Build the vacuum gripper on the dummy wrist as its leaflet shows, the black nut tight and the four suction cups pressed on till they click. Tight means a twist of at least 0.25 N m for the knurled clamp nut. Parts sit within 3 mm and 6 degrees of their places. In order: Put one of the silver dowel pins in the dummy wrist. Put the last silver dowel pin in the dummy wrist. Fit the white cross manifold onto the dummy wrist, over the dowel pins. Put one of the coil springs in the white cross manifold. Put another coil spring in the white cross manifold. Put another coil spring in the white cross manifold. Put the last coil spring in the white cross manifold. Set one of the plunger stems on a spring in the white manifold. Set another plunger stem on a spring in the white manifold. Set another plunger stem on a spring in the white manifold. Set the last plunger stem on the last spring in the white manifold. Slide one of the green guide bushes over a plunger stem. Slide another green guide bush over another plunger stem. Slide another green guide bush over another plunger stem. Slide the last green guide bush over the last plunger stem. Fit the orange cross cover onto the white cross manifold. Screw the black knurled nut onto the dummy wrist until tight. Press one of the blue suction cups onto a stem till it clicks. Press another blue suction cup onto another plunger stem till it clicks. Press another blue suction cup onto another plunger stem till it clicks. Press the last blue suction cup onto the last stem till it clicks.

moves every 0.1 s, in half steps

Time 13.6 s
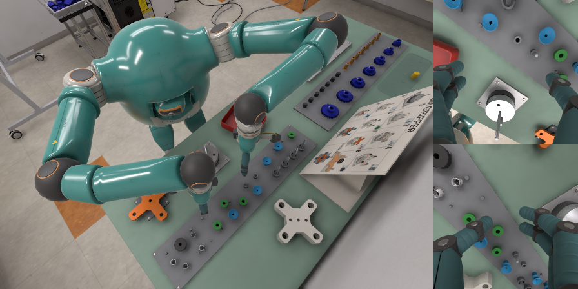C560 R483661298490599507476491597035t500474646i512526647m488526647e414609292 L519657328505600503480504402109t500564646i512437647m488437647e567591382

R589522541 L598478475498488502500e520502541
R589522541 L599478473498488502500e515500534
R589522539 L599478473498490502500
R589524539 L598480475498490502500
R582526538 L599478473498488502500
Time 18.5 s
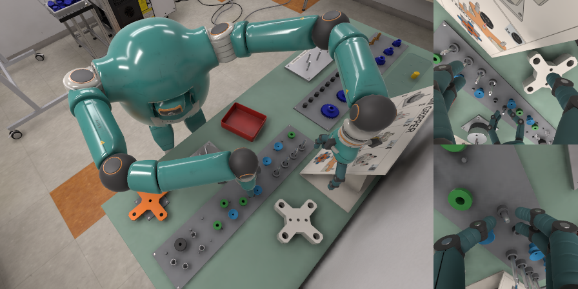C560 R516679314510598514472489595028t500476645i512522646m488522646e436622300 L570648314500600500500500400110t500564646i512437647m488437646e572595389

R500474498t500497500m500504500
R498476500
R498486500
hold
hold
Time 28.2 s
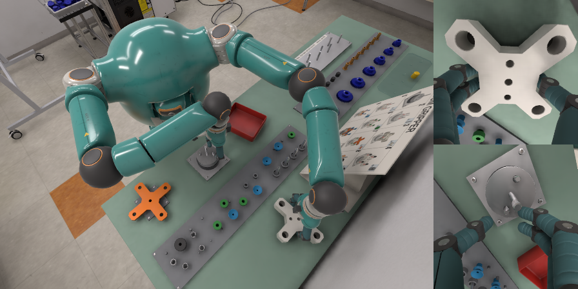C560 R490665339492600501465496594035t500473645i512525647m488525647e431609298 L553679284499600501497501400067t500545645i512461646m488461646e555611358

R485406492500480498500 L460444529
R476402486500480498500 L437446544498498500500
R461408476498480498500e452440495 L424450552
R446418466498480500500e436434495 L417458557
R433438458500480500500e419446491 L415462557
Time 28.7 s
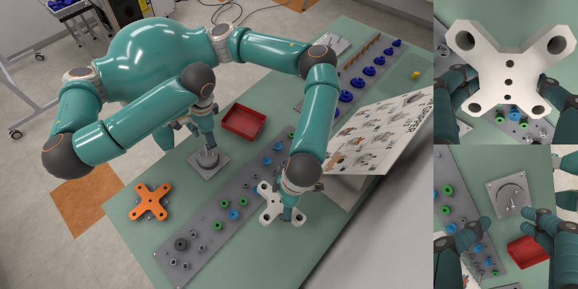C560 R482640334494600499448498586039t500472645i512528647m488527647e420593298 L537666295500600500497500400067t500545645i512461646m488462646e561601367

R422458451500480498500e403464486 L415464557
R415474444500480498500e397488484 L413464559
R411484441500480498500e395508483 L413464559500498502500
R409490443502480500500e397518488 L415466559
R411490443500480500500e393500503 L415464559
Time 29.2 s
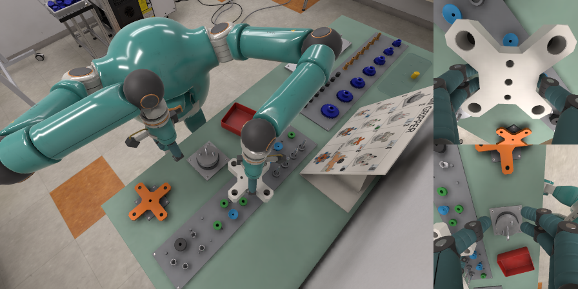C560 R459632319497600499433498574039t500472645i512528647m488527647e392591294 L514657311500600500499500400067t500545645i512461646m488462646e561593371

R411490443500480500500e391496513 L413464559
R411488443500480498500e397506518 L413464559
R411490441500480498500e402514521 L413464559502498500500e471464490
R411490441500480500500e407514527 L415466557e465462487
R413488443500480500500 L415468557e462462485
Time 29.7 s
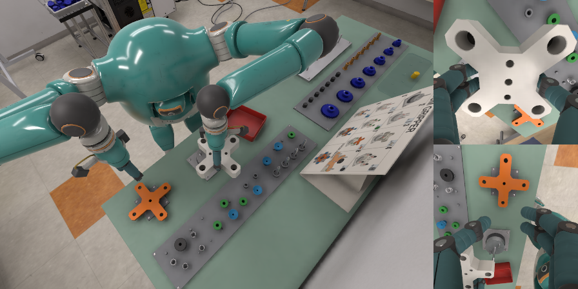C560 R435630303498600499420499560039t500472645i512528647m488527647e364593299 L491648327500600500499500400067t500545645i512461646m488462646e554584368

R413488443500480500500 L415476559500500500500e458466482
R411490441500480498500 L422492554e457474478
R413496443500480498500 L435512547e461486476
R419502446498480500500 L458522528e474496480
R430510454498482500500 L482524512e488506486
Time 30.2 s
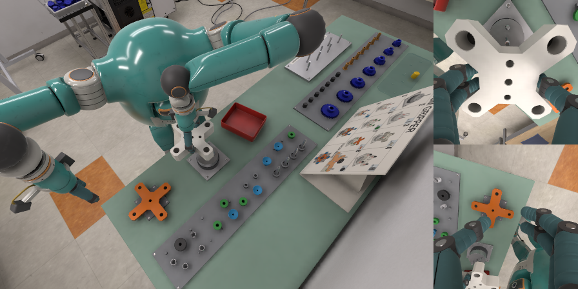C560 R411628288500600500410500544039t500472645i512528647m488527647e345596310 L472649341500600500500500400067t500545645i512460646m488462646e543578363

R456518470500488500500 L496516501e499506494
R478522483500492500500 Le502502498
R491516495
R498506500
hold
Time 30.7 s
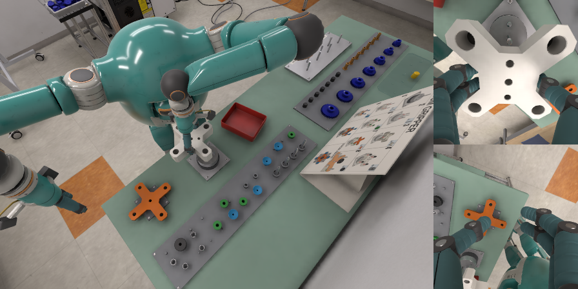C560 R405632283501600500408501538039t500472645i512528647m488527647e340597314 L472651341500600500500500400067t500545645i512461646m488462646e543579361

hold
hold
L504496501
L508498501
L510498501
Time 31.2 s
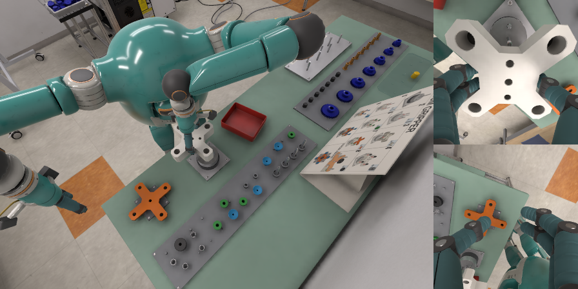C560 R405632283501600500408500538039t500472645i512528647m488527647e340597313 L473651341500600500500500400067t500545645i512461646m488462646e544579362

L512498500500502502500
L512498500
L512498500500502500500
L510498499
L510500499500502500500
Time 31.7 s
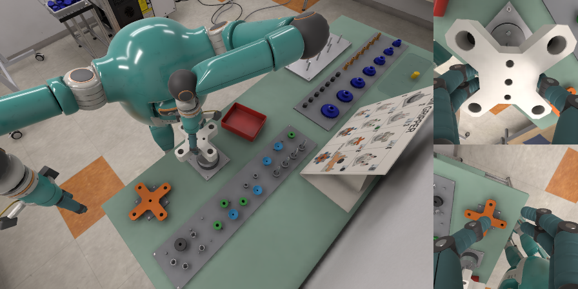C560 R405632283501600500408501538039t500472645i512528647m488527647e340597313 L476651341499600500498500400067t500545645i512461646m488462646e546580364

L512500502
L512498502500502500500
L512498500500504500500
L510498499
L512498502
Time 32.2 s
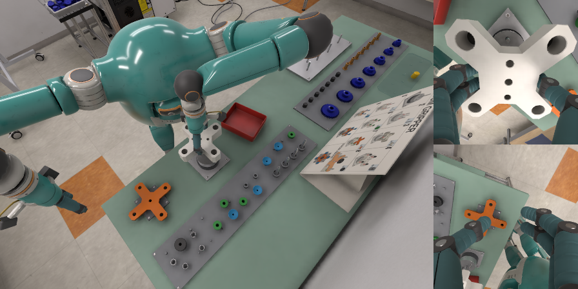C560 R405632283501600500408500538039t500472645i512528647m488527647e340597313 L479652341499600501496500400067t500545645i512461646m488462646e549581365

L512498502498502500500
L512498500
L510498499500502500500
L508498499
L504498501
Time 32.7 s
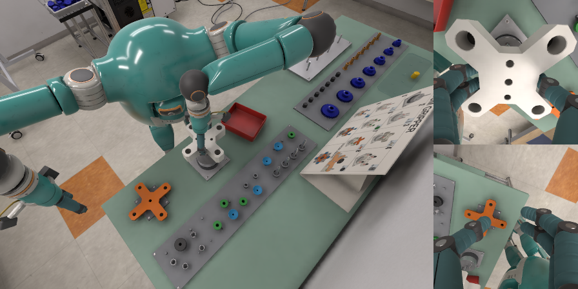C560 R405632283501600500408500538039t500472645i512528647m488527647e340597313 L482652341499600500494500400067t500545645i512461646m488462646e552582367

hold
L500502500
L500506500
L500508500
L500508500
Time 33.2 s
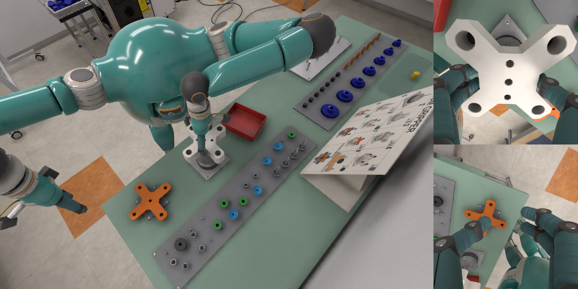C560 R405632283500600500408500538039t500472645i512528647m488527647e340597313 L482654341499600500494500400067t500545645i512461646m488462646e552583367

L498508500
L498510502
L500510500
L500508500
L500508500
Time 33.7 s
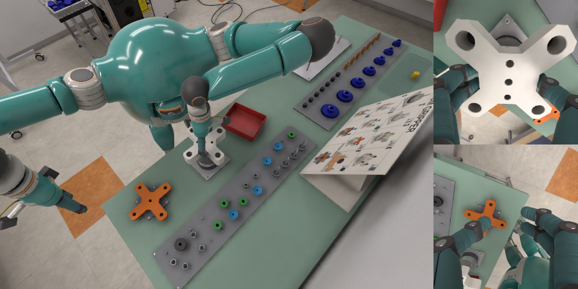C560 R405632283500600500408500538039t500472645i512528647m488527647e340597313 L482657341499600500494500400067t500545645i512461646m488462646e552585366

L500508500
L500508500
L500508500
L500508500e498498500
L500508500e498498500
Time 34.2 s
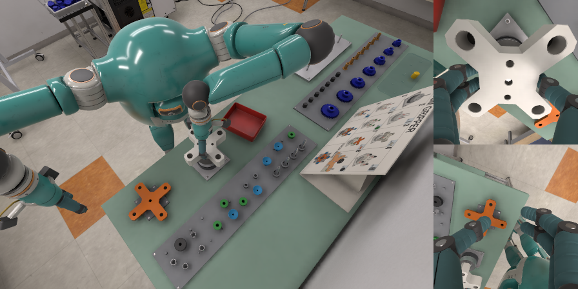C560 R405632283500600500408500538039t500472645i512528647m488527647e340597313 L482660341499600500494500400067t500545645i512461646m488462646e552586365

L500508500e498502498
L500508502e500504498
L500510500e502504498
L500510500
L498508500
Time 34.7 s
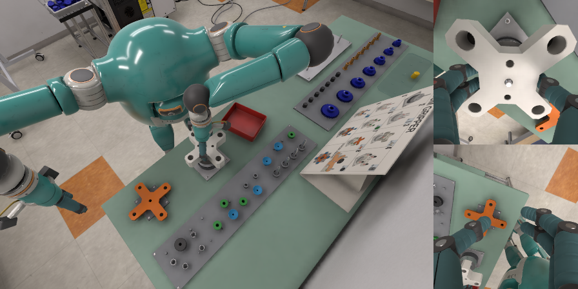C560 R405632283501600500408501538039t500472645i512528647m488527647e340597313 L482663341499600500494500400067t500545645i512461646m488462646e552587364

L498508500
L500508500
L500508500
L500508500
L500508502
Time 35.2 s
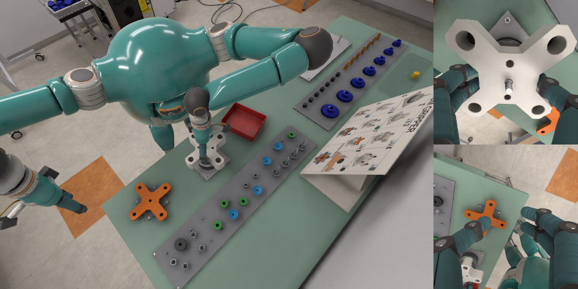C560 R405632283500600500408500538039t500472645i512528647m488527647e340597313 L482666341499600500494500400067t500545645i512460646m488462646e552588363

L500510502
L500510500
L500508500
L500508500
L500508500
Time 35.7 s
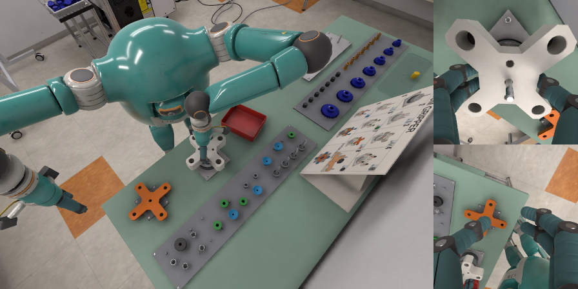C560 R405632283500600500408500538039t500472645i512528647m488527647e340597313 L482670341499600500494500400067t500545645i512460646m488462646e552590362

L500508500
L500506500
L500504500500502500500
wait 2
L500504500t500483498i500515498m500514498
Lt500501500i500500501m500501500
